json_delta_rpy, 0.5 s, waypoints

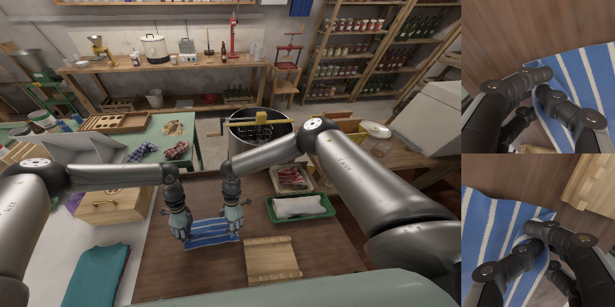R 359 -41 57, -39 2 -92, -83 -45 34, 0, tips 0 -3 144, 23 -5 143, 0 14 149, -23 -4 143. L 351 159 61, -40 -5 -92, 83 -44 -34, 0, tips 0 6 145, 23 5 144, 0 -11 149, -23 4 144. Base. Camera 135 -8 777, 68 -8 -73, -11 -99 0

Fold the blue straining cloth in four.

{"right": {"position": {"x": 24.9, "y": -1.7, "z": -15.2}, "rotation": {"roll": 0.9, "pitch": 5.5, "yaw": -0.4}, "thumb": {"thumb_x": 0.0, "thumb_y": 15.2, "thumb_z": -8.7}, "index": {"index_x": 0.0, "index_y": 0.1, "index_z": 0.0}, "middle": {"middle_x": 0.0, "middle_y": -18.3, "middle_z": -7.1}, "ring": {"ring_x": 0.0, "ring_y": -1.0, "ring_z": -0.6}}, "left": {"position": {"x": 25.1, "y": 0.6, "z": -15.1}, "rotation": {"roll": -0.1, "pitch": 5.6, "yaw": 0.0}, "thumb": {"thumb_x": 0.0, "thumb_y": -13.1, "thumb_z": -6.7}, "index": {"index_x": 0.0, "index_y": 0.8, "index_z": -0.5}, "middle": {"middle_x": 0.0, "middle_y": 15.8, "middle_z": -6.1}, "ring": {"ring_x": 0.0, "ring_y": 1.0, "ring_z": -1.1}}, "base": {"forward": 0.2, "left": -0.1, "turn_left": 0.0}}
